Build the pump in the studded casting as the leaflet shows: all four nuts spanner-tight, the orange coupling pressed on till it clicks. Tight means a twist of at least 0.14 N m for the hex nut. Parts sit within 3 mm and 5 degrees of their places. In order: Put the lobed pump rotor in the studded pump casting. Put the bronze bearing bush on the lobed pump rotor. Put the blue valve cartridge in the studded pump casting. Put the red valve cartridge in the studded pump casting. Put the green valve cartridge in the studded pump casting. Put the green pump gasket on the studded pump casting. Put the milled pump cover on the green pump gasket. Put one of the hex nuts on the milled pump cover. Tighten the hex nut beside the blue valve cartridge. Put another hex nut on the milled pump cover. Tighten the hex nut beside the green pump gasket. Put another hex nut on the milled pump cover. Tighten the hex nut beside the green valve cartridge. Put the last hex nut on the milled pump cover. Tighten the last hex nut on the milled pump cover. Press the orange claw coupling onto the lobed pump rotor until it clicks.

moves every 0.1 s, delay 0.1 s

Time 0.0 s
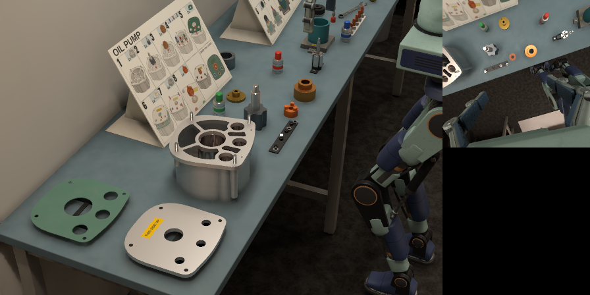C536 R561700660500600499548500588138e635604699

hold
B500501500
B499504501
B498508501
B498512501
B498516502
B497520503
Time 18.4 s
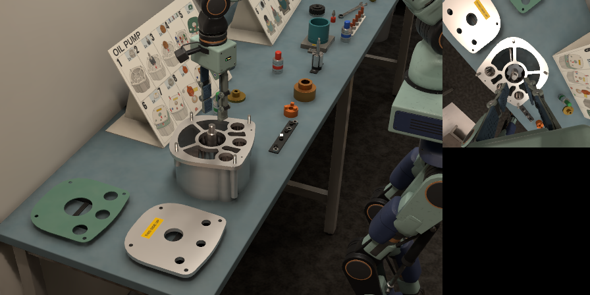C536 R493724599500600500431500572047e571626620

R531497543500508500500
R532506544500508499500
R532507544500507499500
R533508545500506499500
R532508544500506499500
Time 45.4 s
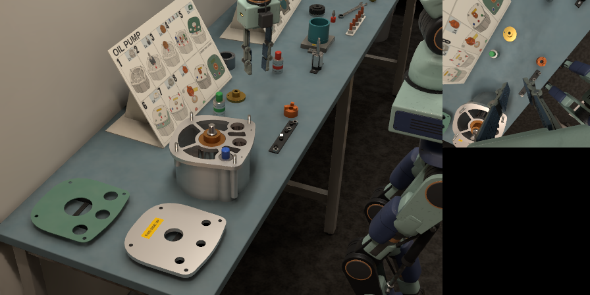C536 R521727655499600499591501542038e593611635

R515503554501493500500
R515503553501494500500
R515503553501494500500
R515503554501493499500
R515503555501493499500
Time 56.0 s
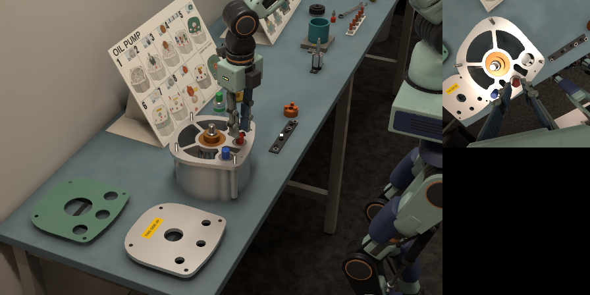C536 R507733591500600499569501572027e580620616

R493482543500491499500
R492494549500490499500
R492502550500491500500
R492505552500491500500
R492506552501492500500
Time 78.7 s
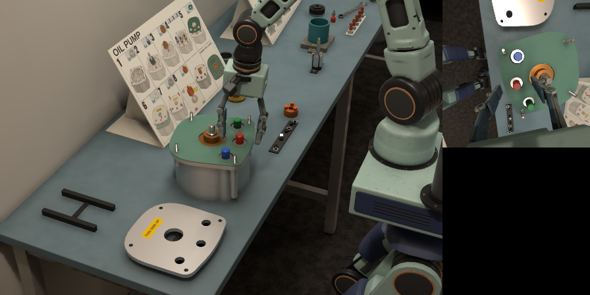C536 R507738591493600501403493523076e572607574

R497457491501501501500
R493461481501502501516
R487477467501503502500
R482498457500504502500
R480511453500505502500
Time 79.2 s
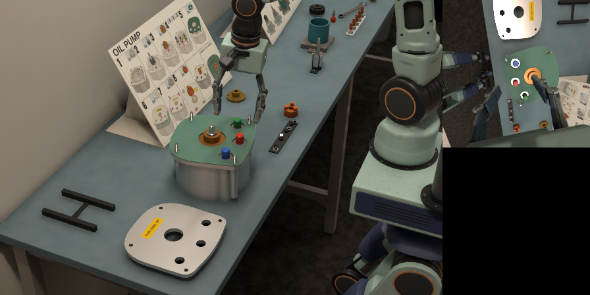C536 R504719582490600503404490525087e583603563

R480517452500504502500
R482519453500503503500
R482520452501503503500
R482519454501504502500
R481520454500504503500
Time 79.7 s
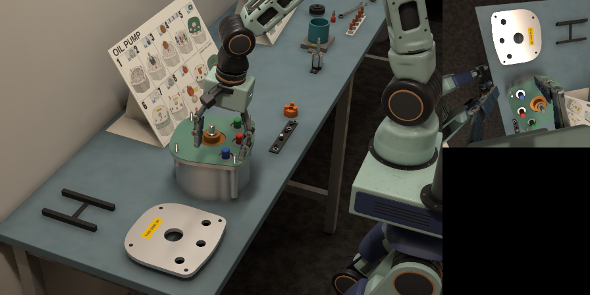C536 R494728557487599505406486532092e572605563

R482523456500503503500
R484527458500503503500
R485533462500504503500
R487538469500504503500
R492541479
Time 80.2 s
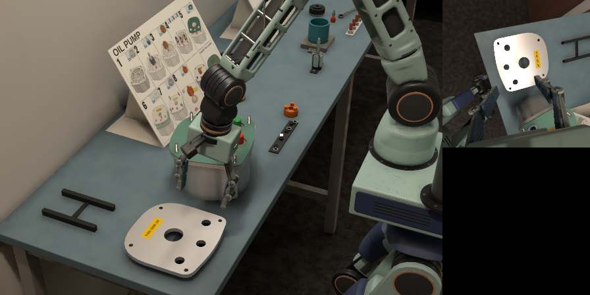C536 R485742534483598508410482538092e553612557

R496540488500502502500
R498530496
R500519500
R500508502
hold
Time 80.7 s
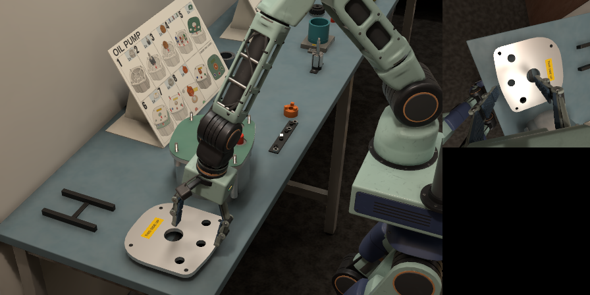C536 R482759527482598509411480541092e541621549

R500500500
hold
hold
R502504500
R503508499
R502511499
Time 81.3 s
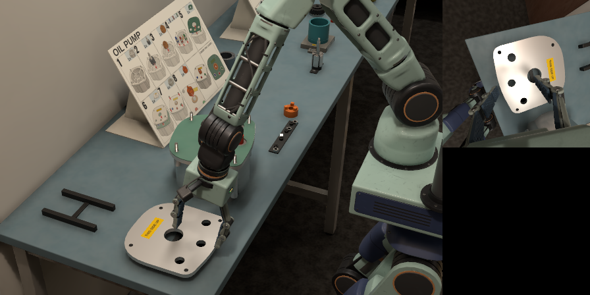C536 R483761528481598509411479541092e540621548

R500512500
R499512501
R498511501
R498509501
R499508500
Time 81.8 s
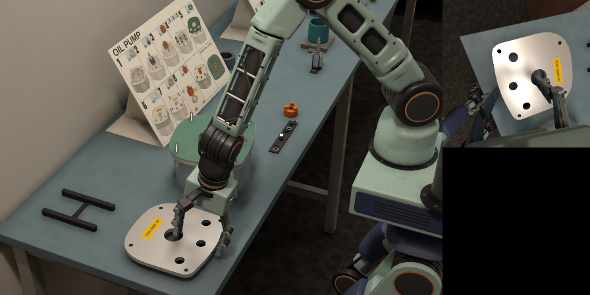C536 R483767528481598509411479541092e537625546

R499505500
hold
hold
R501500500500500500479
hold
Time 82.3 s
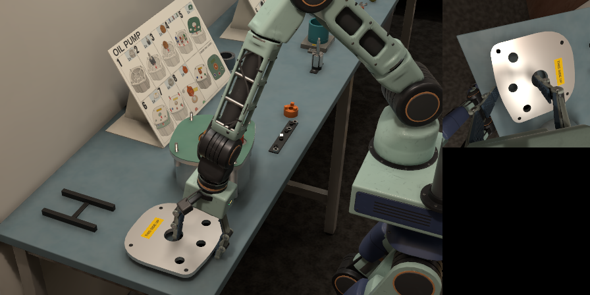C536 R482769528481598508411479541092e535626545

R500500500
hold
hold
hold
hold
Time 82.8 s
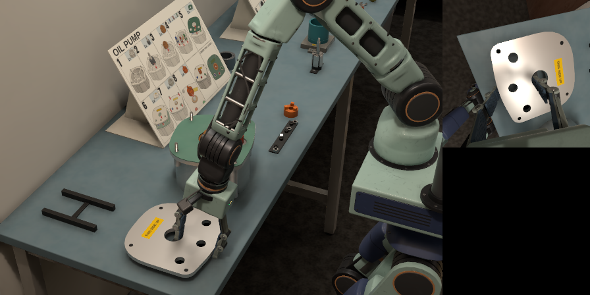C536 R482769528481598508411479541082e536626545

hold
R500494500
R500487500
R499472500
R498458500
R499446500
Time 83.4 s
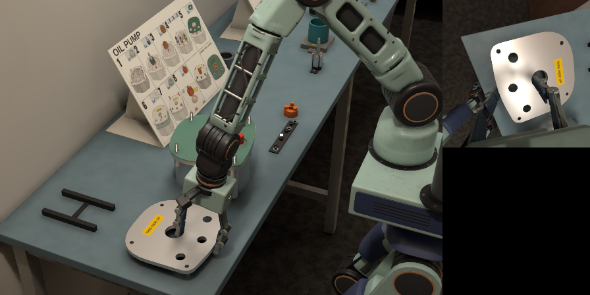C536 R483764528483598508411482542082e538624549

R500443501
R502445508501499502500
R505450516501498502500
R510458529501497502500
R514467539501496502500
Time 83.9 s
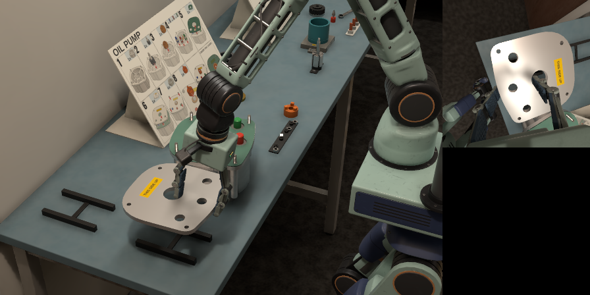C536 R484737531483598507410481540082e555611556

R516476545501496502500
R516481548502496502500
R517483549502497502500
R518484549502497502500
R517484549502497501500
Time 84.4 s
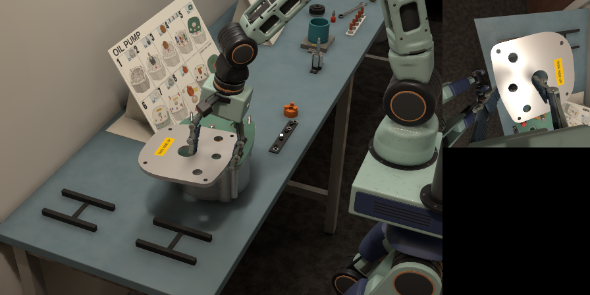C536 R492726554482598505407481532082e575604561

R517485548502497501500
R518487549501497502500
R518491548501497502500
R516504544502497502500
R513518537502497501500
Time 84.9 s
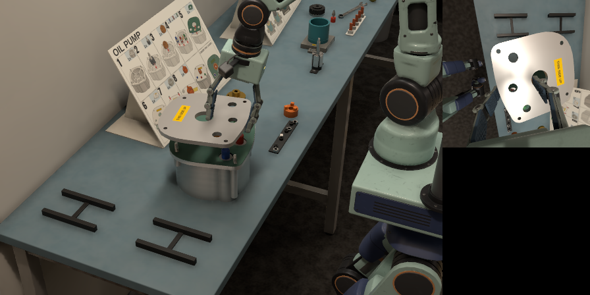C536 R502720581481598503405481526082e585602560

R509525522502497501500
R503524509
R500517500
R500509498
R500502499
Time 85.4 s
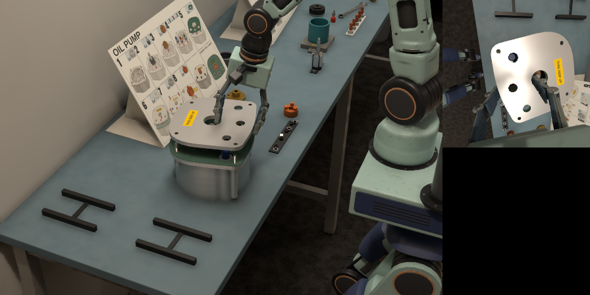C536 R505732591481598504404481522082e579604567

hold
hold
hold
R500497500500500503500
R500498500500500504500
R500498499501500504500
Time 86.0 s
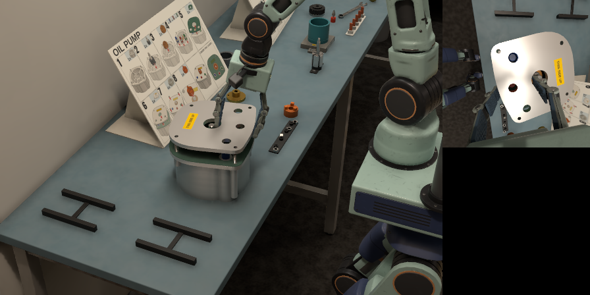C536 R505734591481598504404480522082e579604568

R500498499
R499499499501500503500
R500501500
R500502500
R500502500
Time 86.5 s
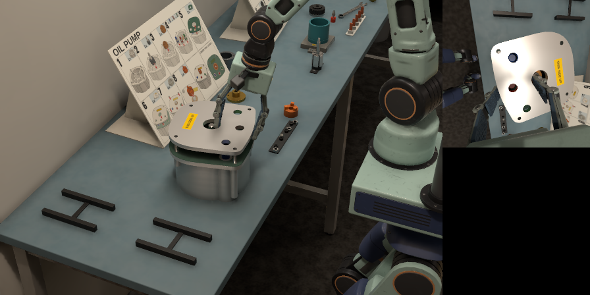C536 R505735591478597505405478522082e579604567

R500502499
R500502500
R499504500
R499506500
R499507500
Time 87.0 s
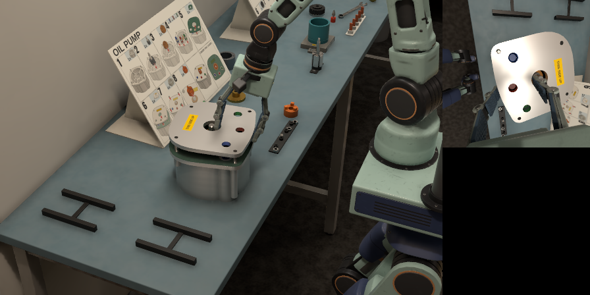C536 R505736591476597505406475521082e578604568

R498507500
R499501499500500502500
hold
hold
R499501500500500499510
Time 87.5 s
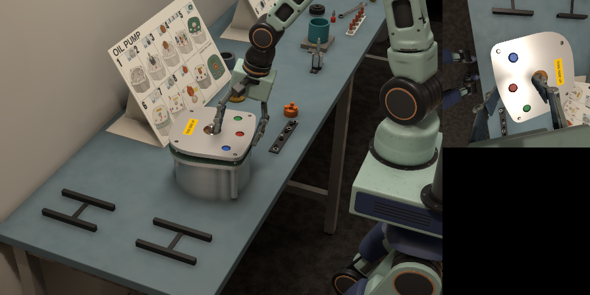C536 R505739591477597505405477522082e576605570

R500501500500500499508
hold
R501500499
R502501499
hold
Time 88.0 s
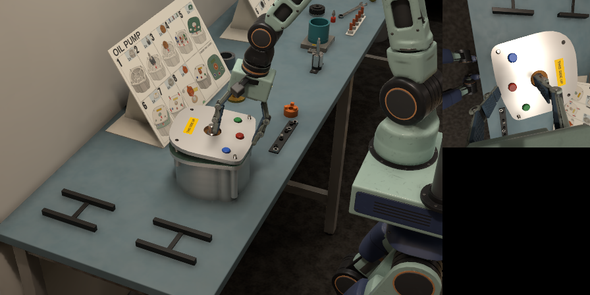C536 R505739591478597505405477522089e575605570

hold
hold
R500494500
R500486500
R499474500500500499500
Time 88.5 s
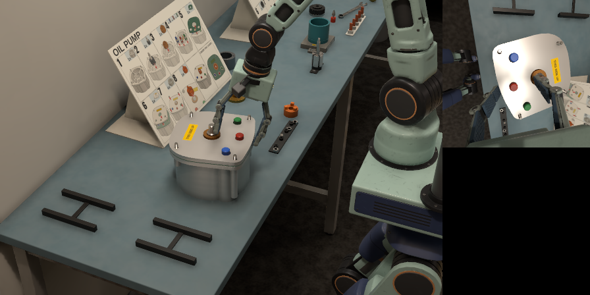C536 R506739591478597505405477522090e576605569

R496465501500500498460
R488465503499500497460
R479471504498500495460
R473480506498500494460
R471488507499500494460
